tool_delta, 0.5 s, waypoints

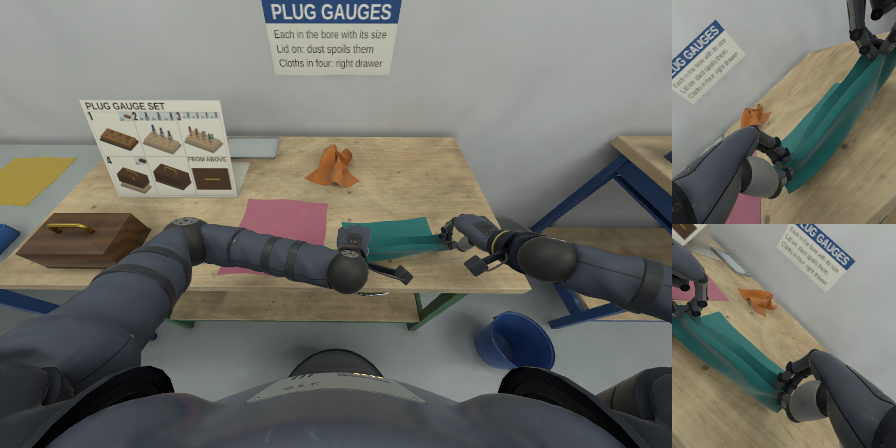R 287 493 295, -5 98 19, -24 -20 95, 0, tips 17 45 122, 25 57 125, 5 54 124, -10 43 56, -22 42 51. L 61 533 293, 4 98 19, -19 19 -96, 0, tips 17 -45 122, 24 -59 125, 7 -56 124, -10 -43 56, -22 -42 51. Base. Head 0 54. Camera 1493, 0 81 58, 100 0 0

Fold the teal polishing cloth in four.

R495531518t501521490i497487495m500490495r500500500l500500500 L493491509500500500501t502480490i498513495m499512494r500500500l501501500 B500500500
